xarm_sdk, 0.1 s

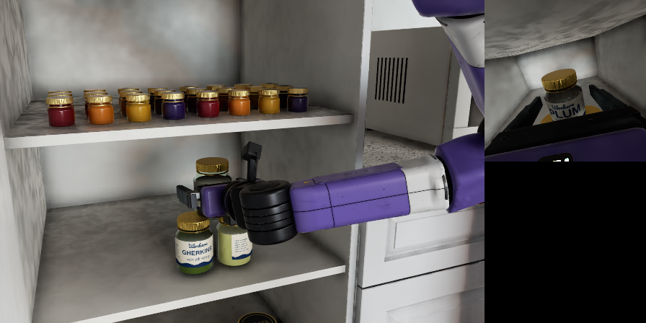R 316 -494 156, 1 -99 -16, -100 -1 0, 110. Camera 551 274 412, -35 -90 -25, -93 36 -1
arm.set_servo_cartesian([315.7, -493.8, 156.2, 178.3, -80.8, -87.5])
arm.set_gripper_position(850)

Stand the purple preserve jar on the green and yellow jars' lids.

arm.set_servo_cartesian([315.9, -493.8, 156.1, 178.3, -80.7, -87.6])
